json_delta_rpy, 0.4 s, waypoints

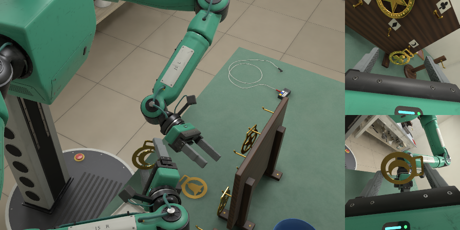R 480 -240 254, -54 82 -16, 25 34 91, 87. L 592 -113 147, 89 -38 -24, -17 -78 61, 98. Camera 746 -827 1064, -24 65 -72, 94 33 0

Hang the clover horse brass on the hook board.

{"right": {"position": {"x": -0.6, "y": -4.5, "z": 2.0}, "rotation": {"roll": 1.3, "pitch": 0.7, "yaw": 0.8}, "grip": 0.69}, "left": {"position": {"x": 19.5, "y": -61.0, "z": -42.0}, "rotation": {"roll": -0.4, "pitch": -1.4, "yaw": 2.3}}}
